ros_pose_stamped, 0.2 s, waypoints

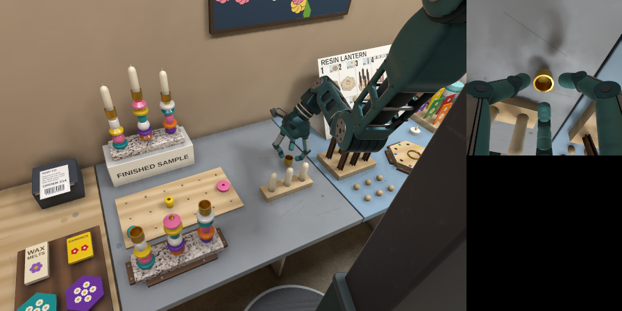R 446 50 57, 0 -1 -100, 19 -98 1, 42, tips 0 -29 153, 26 15 153, -25 15 152. Base. Camera -283 315 730, 73 -7 -68, -7 -100 3
pose: {position: {x: 0.4457, y: 0.0495, z: 0.0565}, orientation: {x: 0.995, y: 0.096, z: -0.001, w: 0.003}}
gripper: {position: 0.0421}
thumb: {thumb_x: 0.0000, thumb_y: -0.0291, thumb_z: 0.1528}
index: {index_x: 0.0258, index_y: 0.0149, index_z: 0.1526}
middle: {middle_x: -0.0253, middle_y: 0.0146, middle_z: 0.1522}
base: {forward: 0.0000, left: 0.0000, turn_left: 0.000}

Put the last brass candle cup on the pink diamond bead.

pose: {position: {x: 0.4460, y: 0.0515, z: 0.0405}, orientation: {x: 0.995, y: 0.096, z: -0.001, w: 0.003}}
gripper: {position: 0.0420}
index: {index_x: 0.0255, index_y: 0.0151, index_z: 0.1527}
middle: {middle_x: -0.0258, middle_y: 0.0150, middle_z: 0.1522}
